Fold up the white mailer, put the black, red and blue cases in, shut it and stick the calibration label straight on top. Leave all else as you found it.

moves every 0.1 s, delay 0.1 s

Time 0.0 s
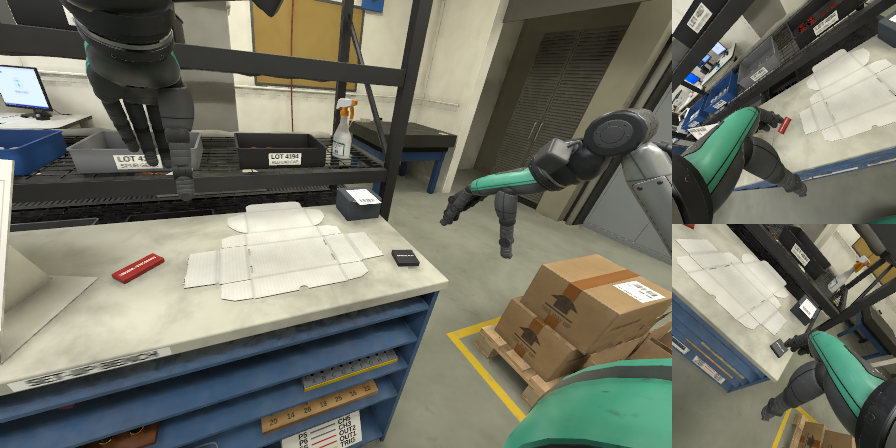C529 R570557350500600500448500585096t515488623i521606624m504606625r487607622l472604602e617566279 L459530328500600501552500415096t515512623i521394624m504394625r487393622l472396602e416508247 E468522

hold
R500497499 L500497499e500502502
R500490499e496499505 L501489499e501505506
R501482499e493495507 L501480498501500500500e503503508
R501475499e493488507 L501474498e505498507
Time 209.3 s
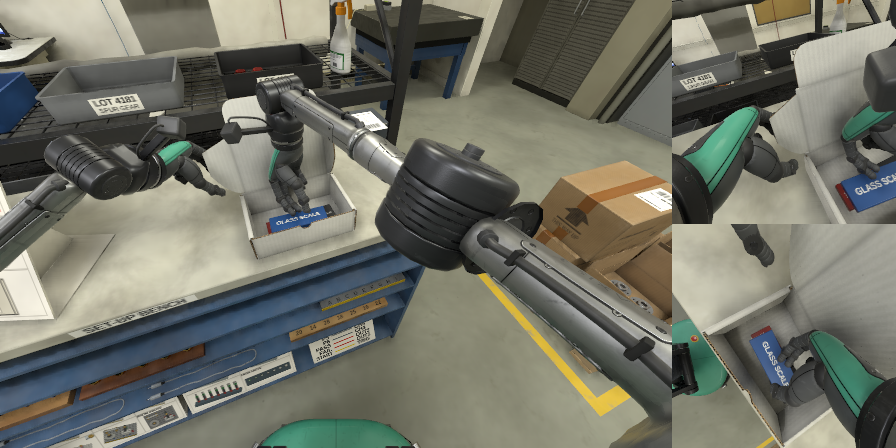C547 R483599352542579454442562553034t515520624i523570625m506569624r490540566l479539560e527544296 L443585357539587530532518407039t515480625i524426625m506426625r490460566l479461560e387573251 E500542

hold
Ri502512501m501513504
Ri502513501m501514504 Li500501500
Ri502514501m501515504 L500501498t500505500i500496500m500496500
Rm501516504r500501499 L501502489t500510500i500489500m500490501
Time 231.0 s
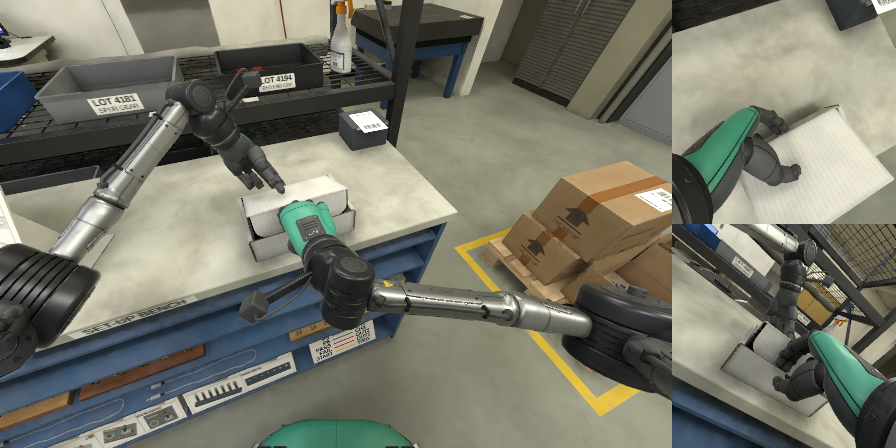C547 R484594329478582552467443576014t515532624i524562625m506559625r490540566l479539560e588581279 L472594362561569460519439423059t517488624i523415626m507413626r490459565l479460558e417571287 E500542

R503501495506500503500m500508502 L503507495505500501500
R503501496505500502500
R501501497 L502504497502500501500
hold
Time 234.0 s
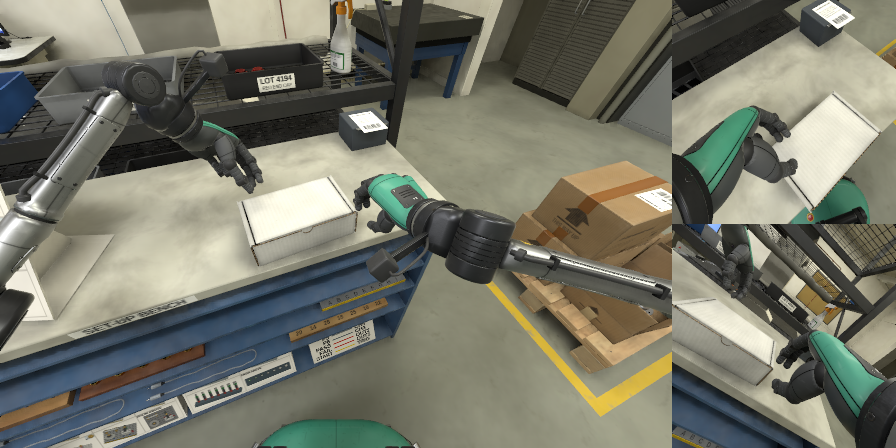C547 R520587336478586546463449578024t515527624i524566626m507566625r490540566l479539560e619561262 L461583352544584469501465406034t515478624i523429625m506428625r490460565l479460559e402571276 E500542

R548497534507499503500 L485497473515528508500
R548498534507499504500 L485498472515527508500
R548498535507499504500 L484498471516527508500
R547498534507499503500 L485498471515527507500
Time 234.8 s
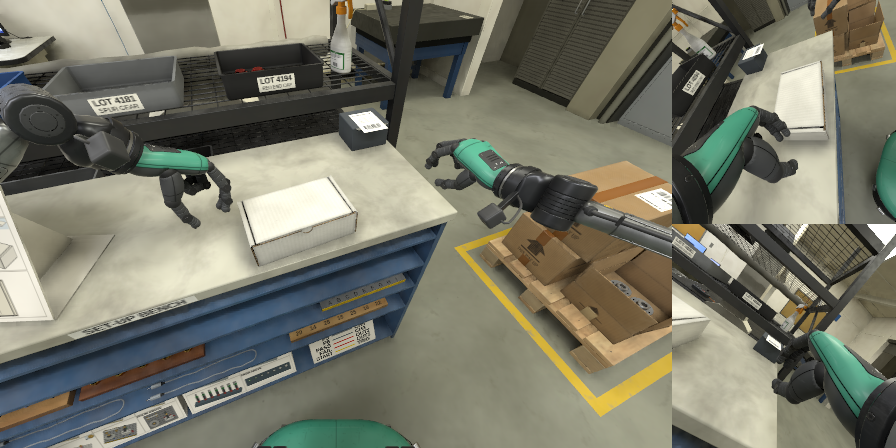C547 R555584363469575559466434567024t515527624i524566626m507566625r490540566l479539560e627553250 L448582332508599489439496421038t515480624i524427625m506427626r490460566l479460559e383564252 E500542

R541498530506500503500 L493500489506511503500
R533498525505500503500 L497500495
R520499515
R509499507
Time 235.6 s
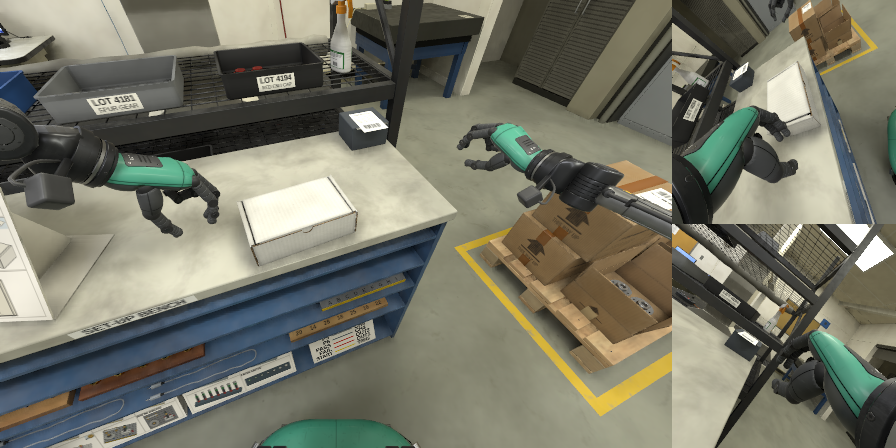C547 R577583379465566566469425559024t515527624i524566626m507566625r490540566l479539560e624557254 L444582325500600501423500436038t515480624i524427625m506427626r490460566l479460559e379558245 E500542

B504494513
B510486530
B515478547
B520472560
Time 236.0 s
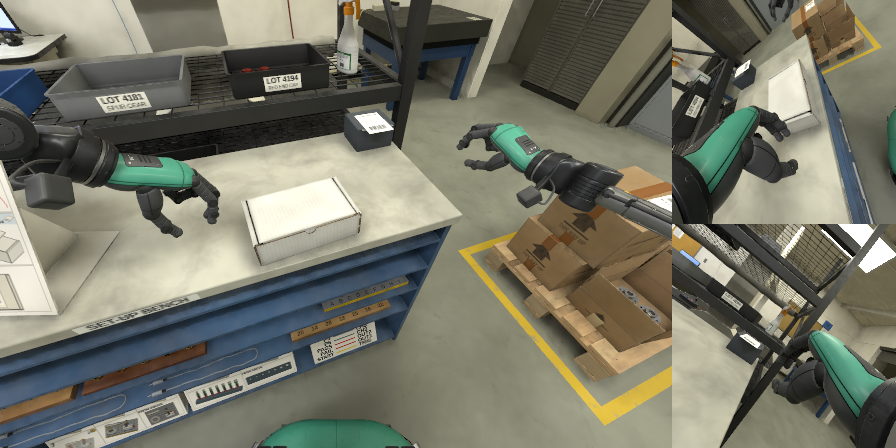C547 R577582379465566566469425558024t515527624i524566626m507566625r490540566l479539560e625557255 L444582326500600501423501436038t515480624i524427625m506427626r490460566l479460559e380558246 E500542

B523468568
B525467571
B523469569
B520473561
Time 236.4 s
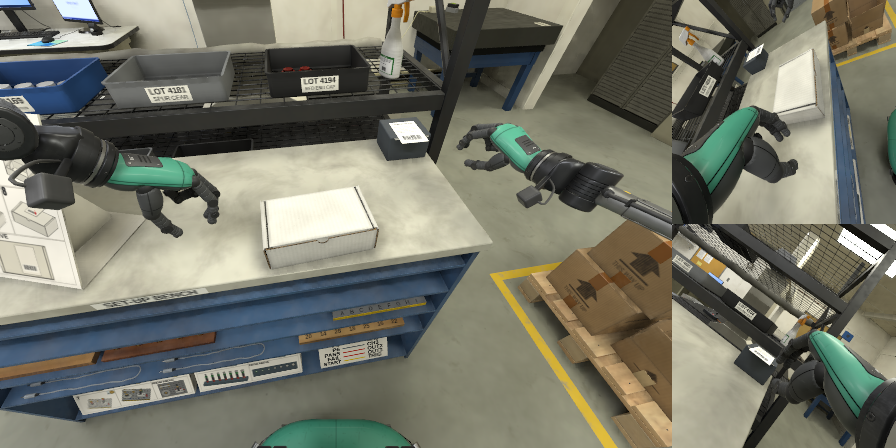C547 R576583379465566566469425559024t515527624i524566626m507566625r490540566l479539560e624557254 L444582325500600501423500436038t515480624i524427625m506427626r490460566l479460559e379558245 E500542

B516478547
B510486530
hold
hold
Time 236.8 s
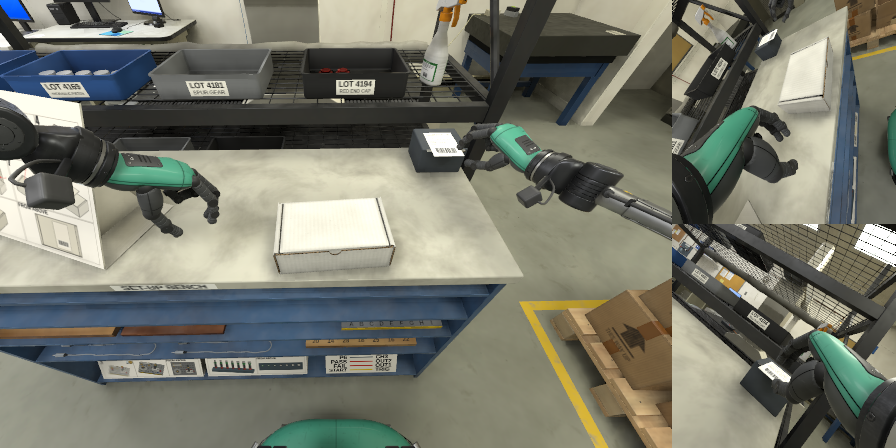C547 R576583379465567566469425559024t515527624i524566626m507566625r490540566l479539560e624557253 L444582325500600501423500436038t515480624i524427625m506427626r490460566l479460559e379558244 E500542

hold
hold
hold
hold
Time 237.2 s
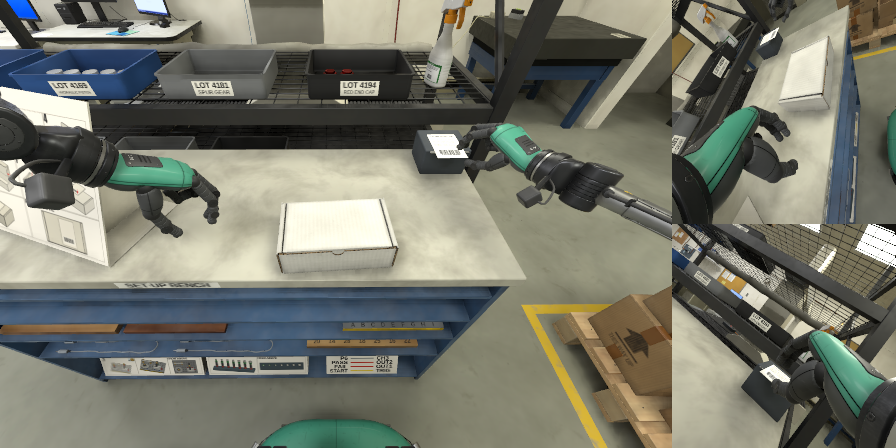C547 R577582379465566566469425559024t515527624i524566626m507566625r490540566l479539560e625557254 L444582326500600501423501436038t515480624i524427625m506427626r490460566l479460559e380558245 E500542

hold
hold
R497507502506499503500
R497516506511499506500
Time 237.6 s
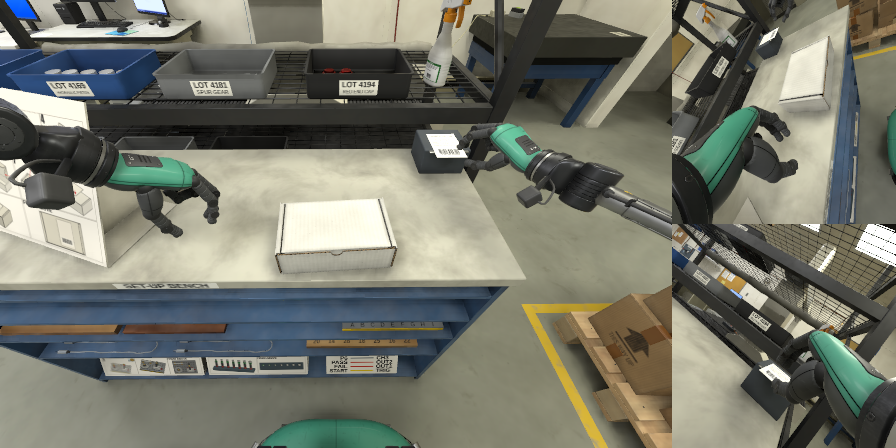C547 R576583379465567566469425559024t515527624i524566626m507566625r490540566l479539560e624557254 L444582325500600501423500436038t515480624i524427625m506427626r490460566l479460559e379558245 E500542

R498526509514499508500
R499523512515500507500
R499518513511500505500
R499509515506501503500
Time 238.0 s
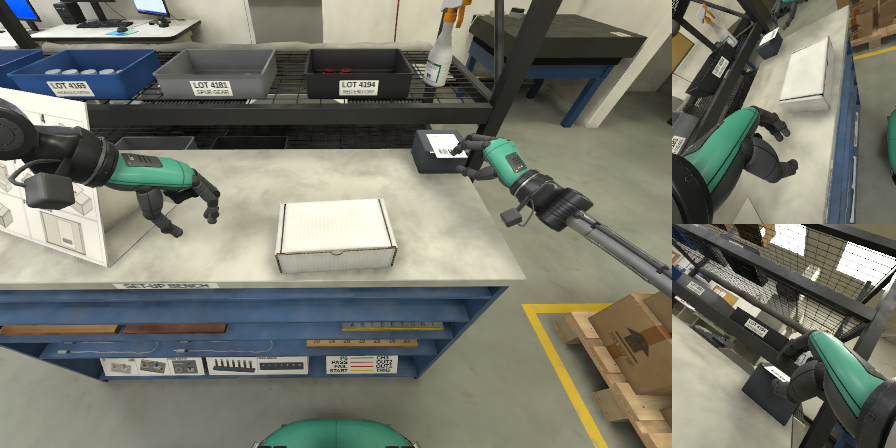C547 R575590382459551575475414544024t515527624i524566626m507566625r490540566l479539560e615574255 L444582325500600501423500436038t515480624i524427625m506427626r490460566l479460559e379558245 E500542

R499502516
R499501516
R500500516
R500500515
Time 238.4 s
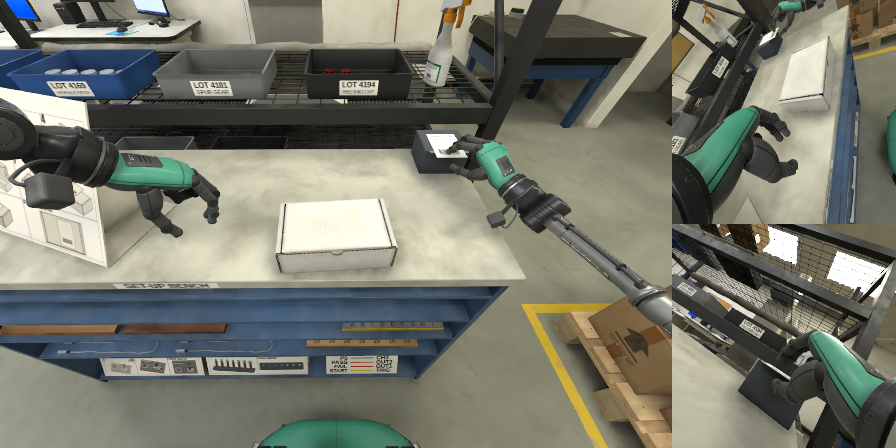C547 R575592389458546578478411540024t515527624i524566626m507566625r490540566l479539560e610578261 L444582325500600501423500436038t515480624i524427625m506427626r490460566l479460559e379558245 E500542

R499500509
R500499503
hold
hold
hold
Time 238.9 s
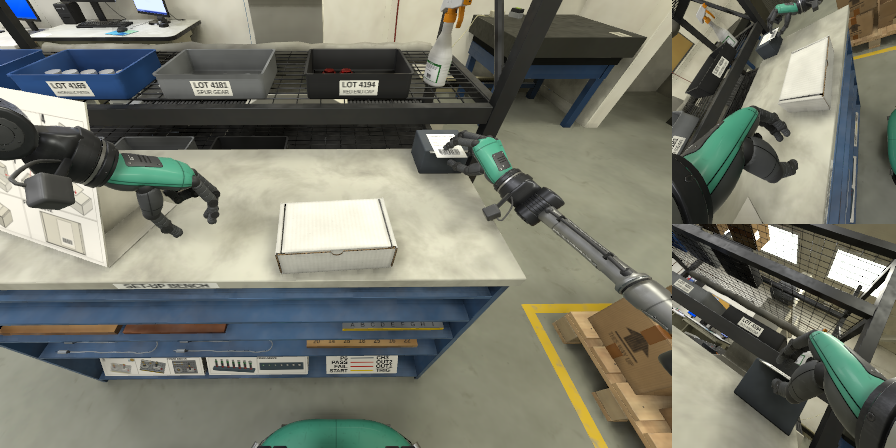C547 R575592393458546578478411540024t515527624i524566626m507566625r490540566l479539560e607578265 L444582325500600501423500436038t515480624i524427625m506427626r490460566l479460559e379558245 E500542

Rt500502500i500497500m500497500
Rt500505500i500495500m500495500
Ri500494500m500495500
Rt500504500i500494500m500495500
Rt500503500i500494500m500495500
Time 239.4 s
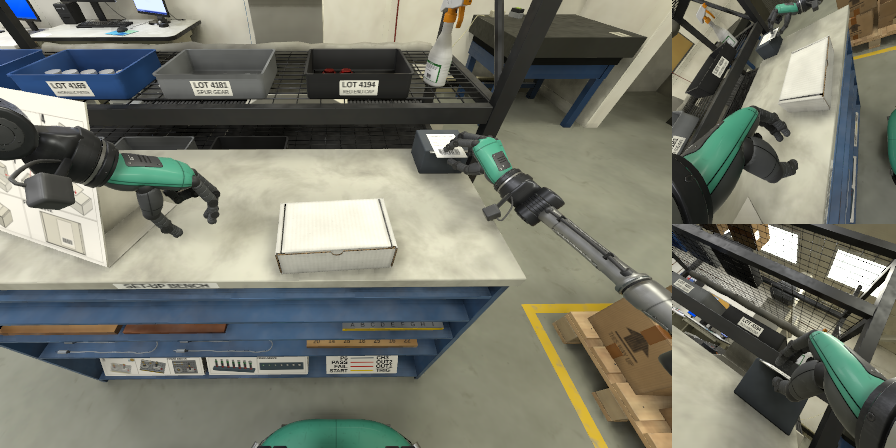C547 R575592393458546578478411540017t515530624i524563626m507563625r490540566l479539560e607578265 L444582325500600501423500436038t515480624i524427625m506427626r490460566l479460559e379558245 E500542

Rt500503500i500494500m500494500
Rt500504500i500494500m500494500
Ri500494500m500494500
Rt500504500m500495499
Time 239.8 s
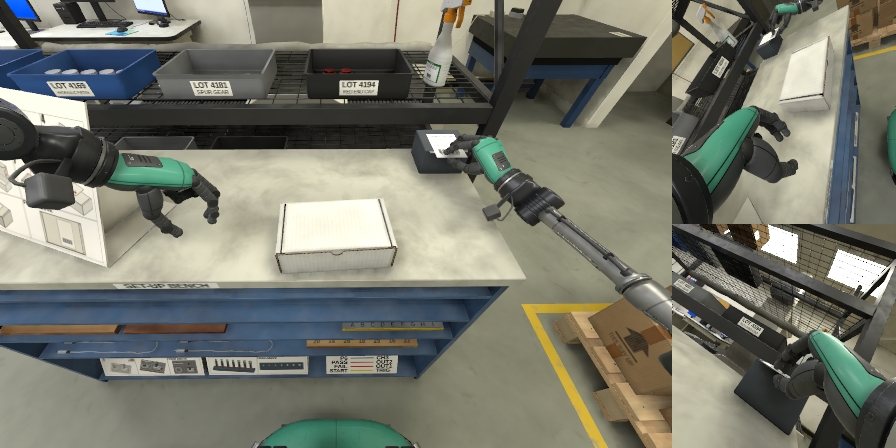C547 R575592393458546578478411540005t515535624i524555626m507555626r490540566l479539560e607578265 L444582325500600501423500436038t515480624i524427625m506427626r490460566l479460559e379558245 E500542

Rt500502500i499499499m500499499
Rt500506498i498495498m499497498r500500499
Rt501513495i498492497m499494497r500500497l500500497
R500499500t502518493i498491496m499492496l501500497 L501499501
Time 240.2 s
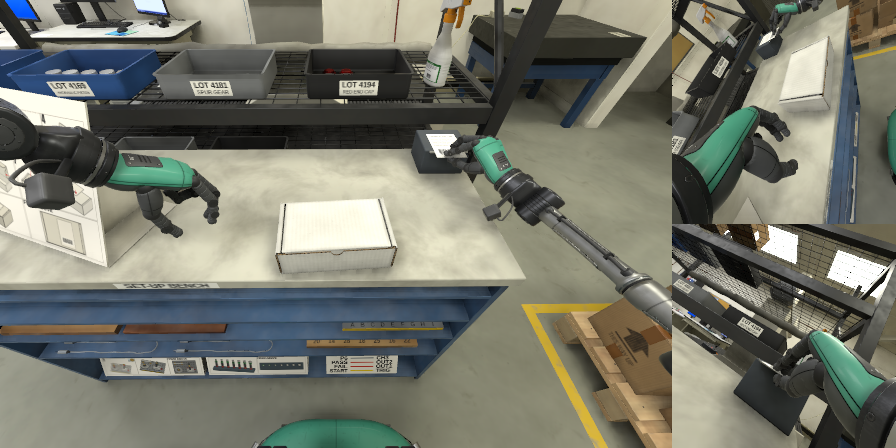C547 R575592393458546579478411540001t515536625i523552626m507553625r490540566l479539560e607578265 L444582325500600501423500436038t515480624i524427625m506427626r490460566l479460559e379558245 E500542

R501494499501499500500r500500497 L509497504499500501500
R501488498502499500500r500500497l501501498 L519494508498499502500
R502480497504500500500m500496498r500500497l500500498 L530490512497499504500
R502474495505500500500i499496498r500500497l500500498 L537488515496498505500
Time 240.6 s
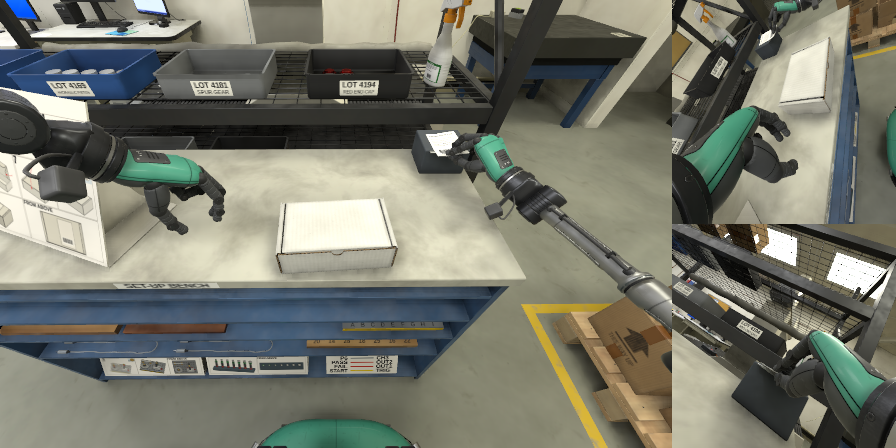C547 R575589393457544579478410538000t515538624i523547625m506550624r490540562l479539556e608577265 L447581327499600499423499436038t515480624i524427625m506427626r490460566l479460559e382561250 E500542

R501469494507500500500i499497498r500500497l500500498 L542486517495498506500
R499467492508500501500 L541487517496498505500
R495467488508500501500m499494497r500501498l500501498 L535488514497499505500
R490472481506499502500 L526491510498499504500
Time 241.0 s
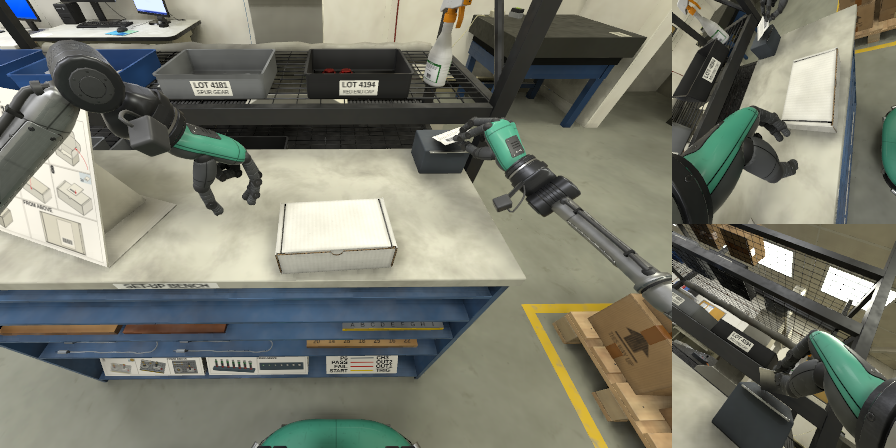C547 R575577390458537583478407530000t515538623i523547625m507550624r490540559l479540553e610577262 L462576333491599493426489434038t515480624i524427625m506427626r490460566l479460559e395566271 E500542

R481481473505499503500 L515494505
R473492468503499503500r499501499l500501499
R468499465501499504500
R468501465501499504500
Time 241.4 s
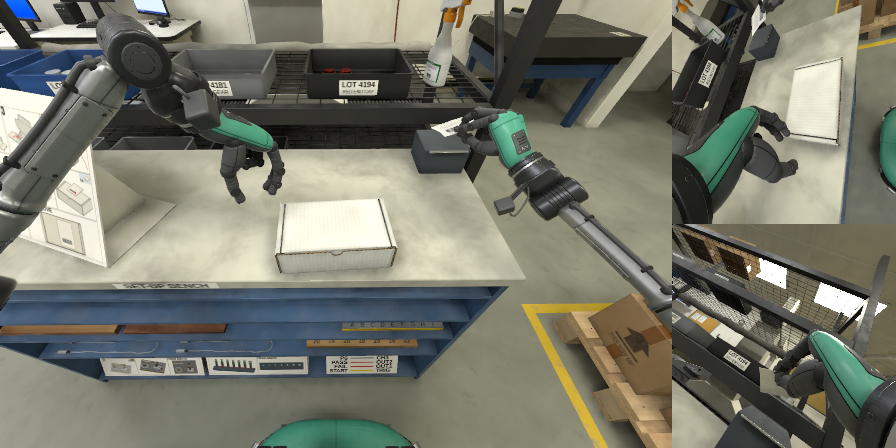C547 R570570382456531585480405524000t515538623i523547625m507550624r490541558l479541552e612580253 L469574336488599490427484434038t515480624i524427625m506427626r490460566l479460559e401565279 E500542

R469502465501499504500t502516494r500501499
R469502465501499504500
R469501465501498504500
R469502465500498504500
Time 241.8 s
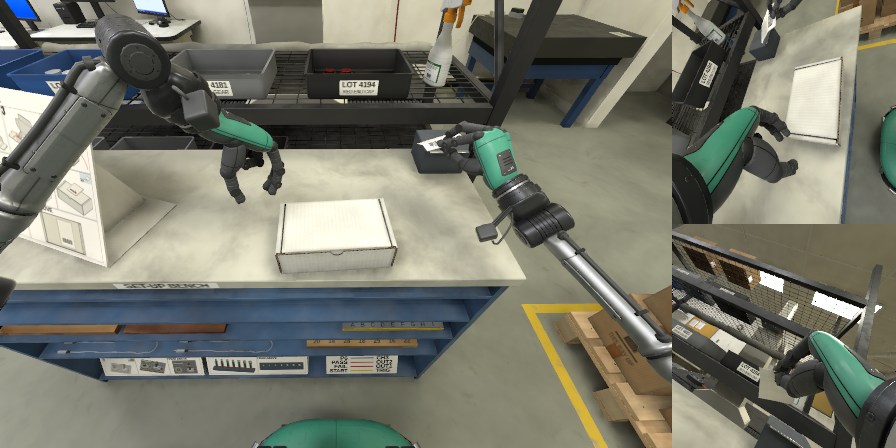C547 R558570368454528584485404523000t515538623i523547625m507550624r490542557l478541551e609588242 L469574336488599491427485434038t515480624i524427625m506427626r490460566l479460559e402565279 E500542

R469502466500499504500
R468502466501499504500
R468502465501499504500 L500500500
R469502465501498504500i500498499r500501499
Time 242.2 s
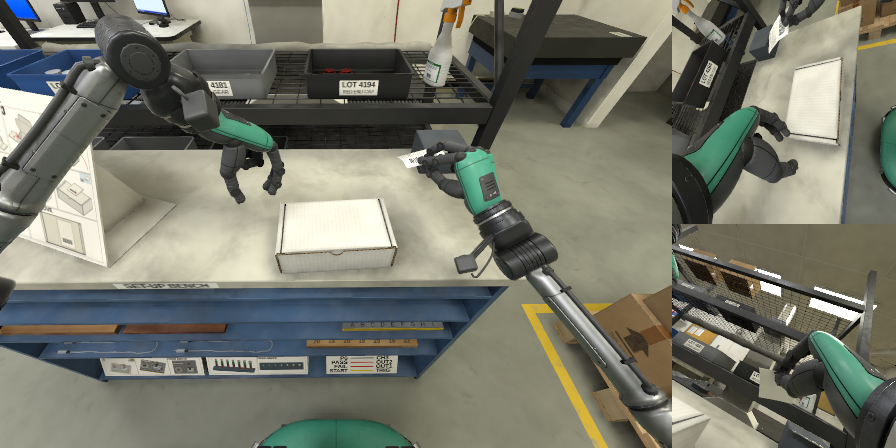C547 R544571352451524584490403523000t515538623i523547625m507550624r490542556l478541551e601596231 L469574336488599491427485434038t515480624i524427625m506427626r490460566l479460559e401565279 E500542

R469502465500498504500
R469502466500499504500
R467503467500499504500
R465504470501499503500
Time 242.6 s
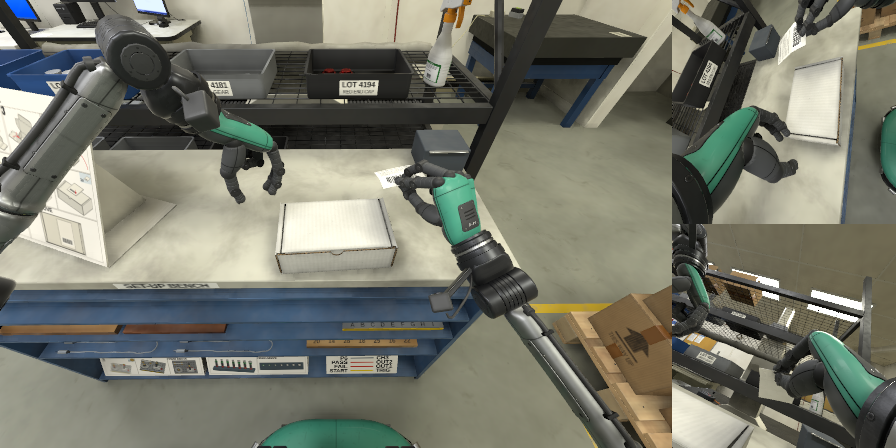C547 R531572338449521583495403522000t515538623i523548625m507550624r490543556l478541551e592601219 L469574336488599491427485434038t515480624i524427625m506427626r490460566l479460559e401565279 E500542

R462508479501499503500
R460511488
R462513496
R468511499500499500500
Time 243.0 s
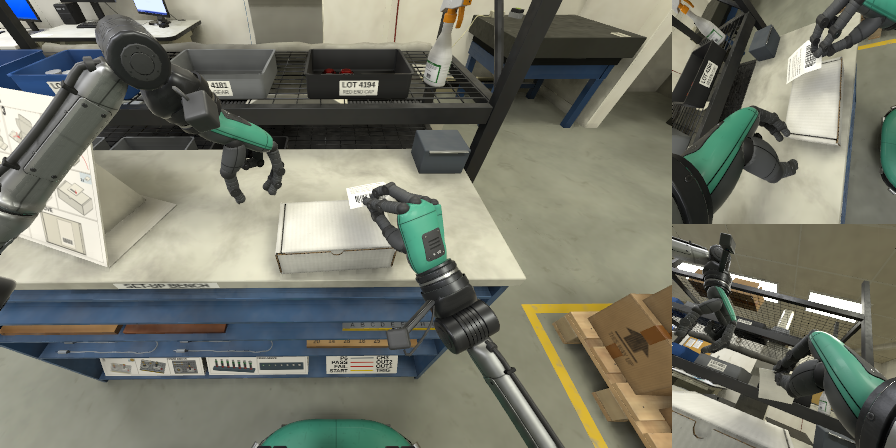C547 R519574330448519583499402521000t515538623i523548625m507550624r490543556l478541551e579604211 L469574336488599491427485434038t515480624i524427625m506427626r490460566l479460559e402565279 E500542

R481506500
R492502500
R499500500
hold
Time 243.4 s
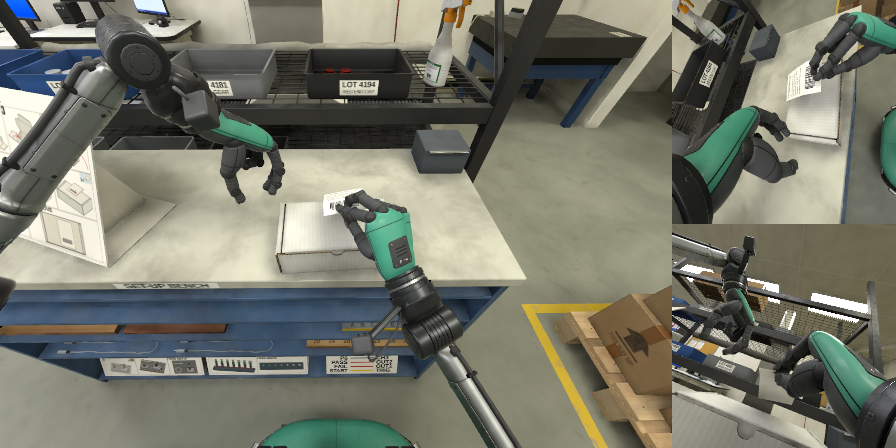C547 R508577329448518583499402521000t515538623i523548625m507550624r490543556l478541551e573606212 L469574336488599491427485434038t515480624i524427625m506427626r490460566l479460559e402565279 E500542

hold
hold
R501504501500496500500
R501508502500493500500 L502500500
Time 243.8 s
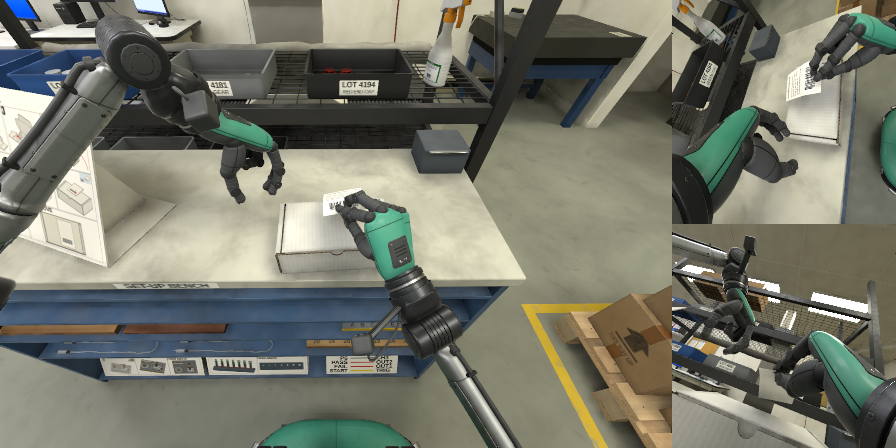C547 R508577330447519583499402521000t515538623i523548625m507550624r490543556l478541551e573606212 L469574336488599491427485434038t515480624i524427625m506427626r490460566l479460559e402565279 E500542

R502511503500492500500 L511502504
R501511502 L522505508499500500500
R501511500499497500500 L534507512
R500510498497499500500 L542510514
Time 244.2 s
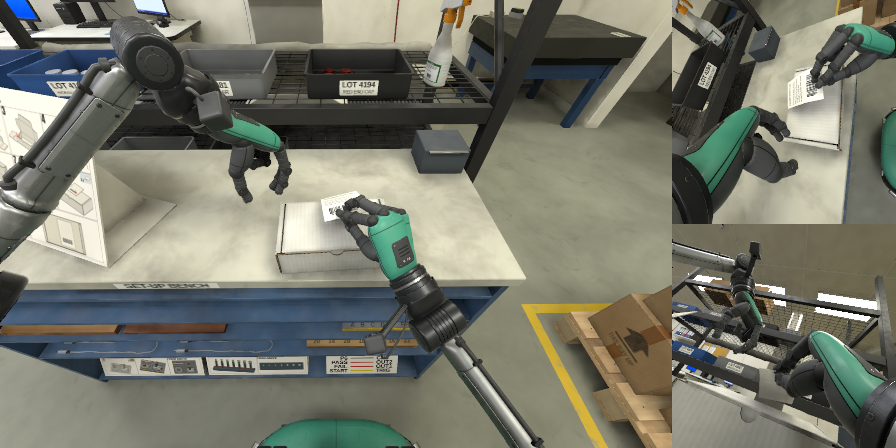C547 R508581330440518578497402521000t515538623i523548625m507550624r490543556l478541551e580605217 L473575337488599490427485434038t515480624i524427625m506427626r490460566l479460559e405566281 E500542

R500510496495500500500 L547513515
R500509495493500500500i500499499 L546517513
R500508495492500499500 L539520509
R501507496492500499500 L530522504
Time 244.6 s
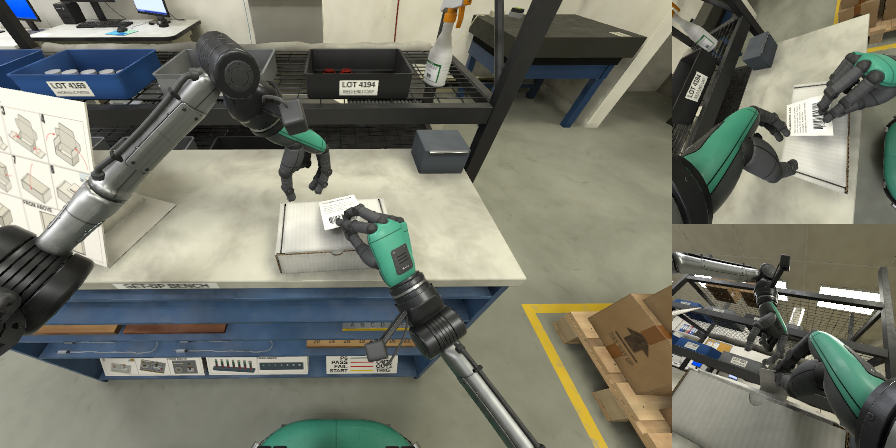C547 R508586329440523576497404527000t515538623i523548625m507550624r490543556l478541551e581605215 L491580343488599489427484434038t515480624i524427625m506427626r490460566l479460559e418567289 E500542

R500504498494500499500 L518519501
R500502499 L510515500
L504511500
L503511500
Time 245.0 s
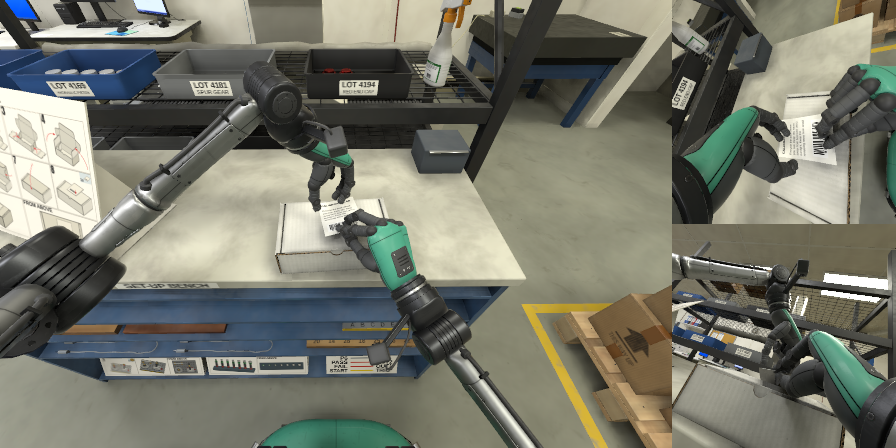C547 R508588328440530574496406535000t515539623i524548625m507550624r490543556l478541551e582604213 L500587344488599490427484434038t515480624i524427625m506427626r490460566l479460559e423570291 E500542

R500499500 L501511500
L500511499
L500511499
L500510499
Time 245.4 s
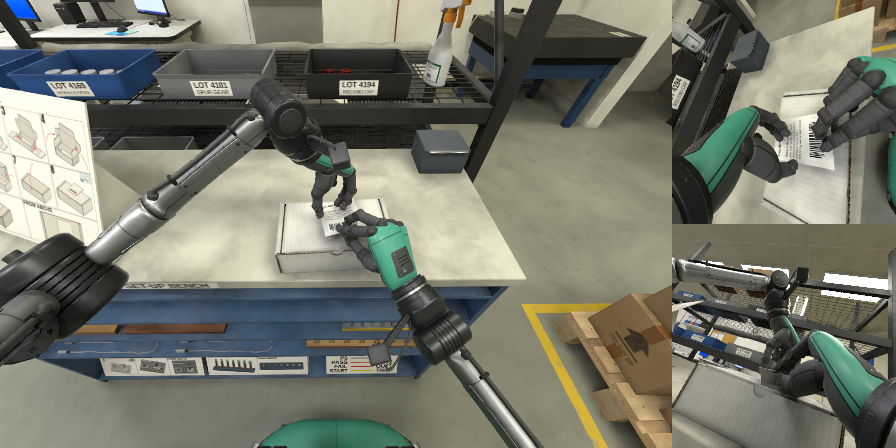C547 R508588328440530574496406535000t515539623i524548625m507550624r490543556l478541551e582604213 L500592344488599490427484434038t515480624i524427625m506427626r490460566l479460559e423571289 E500542

Rt501517493i499498499m499496498 L499509499
hold
L498507499499500501500i501497501m500498501
Lm500497501
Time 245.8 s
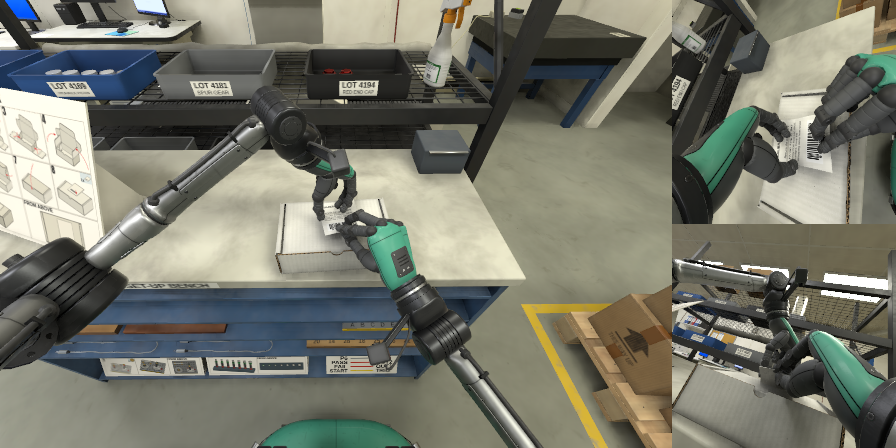C547 R508588328440530574496406535000t515539623i524549625m506550624r490543556l478541551e582604214 L501593344489599491426486434036t515480624i523429625m506429625r490460566l479460559e423572289 E500542

Li501496501
L496502498m500496501
L492494496i501495501
L483488492
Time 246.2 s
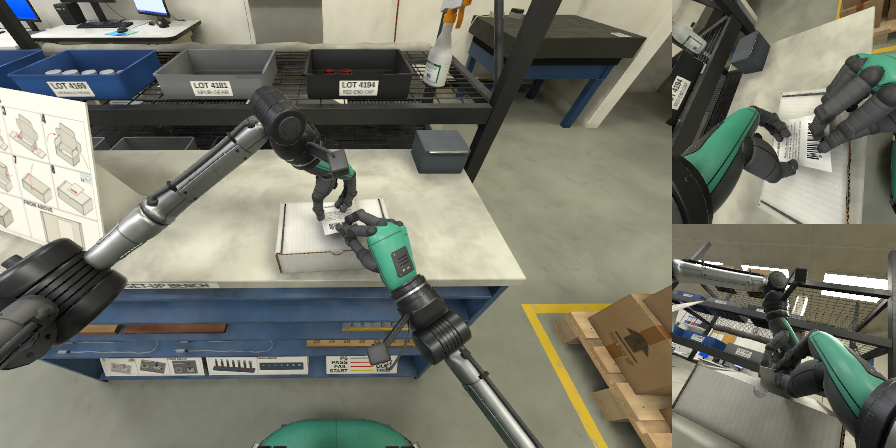C547 R508588328440530574496406535000t515539623i524549625m506550624r490543556l478541551e582604213 L501593344489599491426486434038t515480624i524427625m506427625r490460566l479460559e423572289 E500542

L471487485i500499500m500500501
L466492482i500502500m500502500
L470499484
L480503489
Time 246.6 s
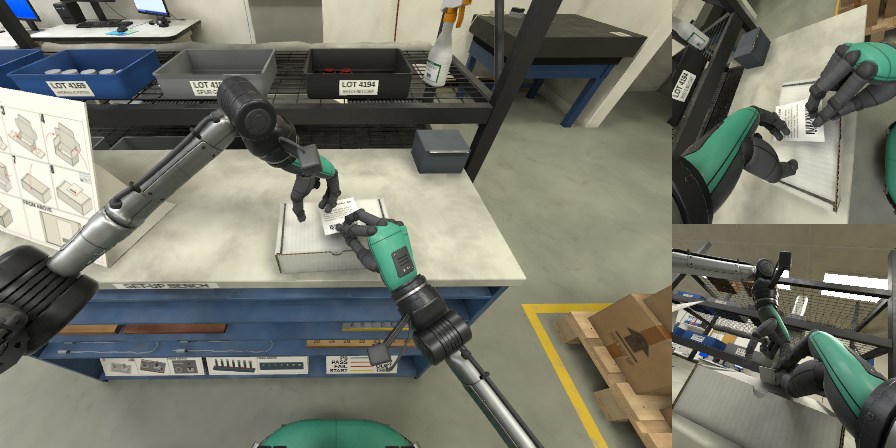C547 R508588328440530574496406535000t515539623i524549625m506551625r490543556l478541551e582604213 L491589339488599491427485434040t515480624i524424626m506425626r490460566l479460559e415572285 E500542

L489508494
L496510497
L499513499
L500510500
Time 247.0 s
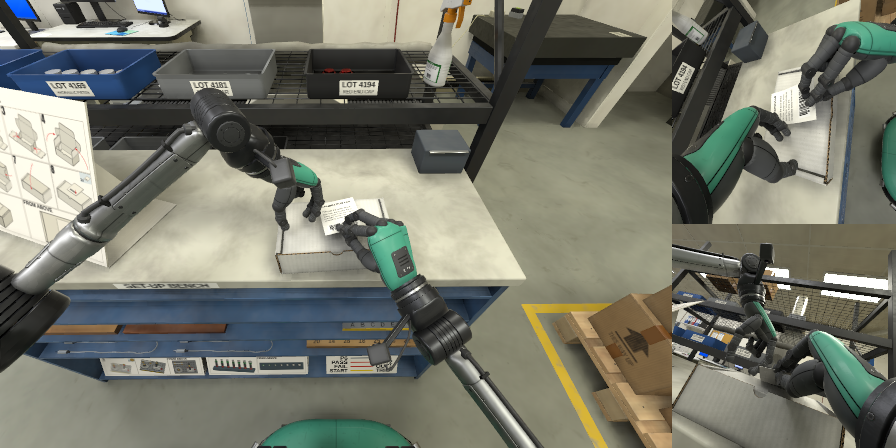C547 R508588328440530574496406535000t515540623i524549625m506551625r490543556l478541551e582604213 L485591336488599491427485434039t515480624i524426626m506427626r490460566l479460559e409573280 E500542

L499506500
Li499500500m500499500
hold
L499505500
